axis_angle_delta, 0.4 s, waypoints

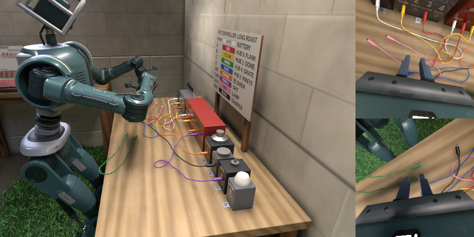R 329 25 112, -39 13 -91, 31 95 0, 26. L 450 307 131, 41 -1 -91, -1 -100 1, 26. Base. Camera 347 -1086 579, 17 90 -40, 98 -18 1

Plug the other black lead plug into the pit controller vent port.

right position: 0.0 0.0 0.0
left position: 0.0 0.0 0.0
base: 0.1 6.5 0.0
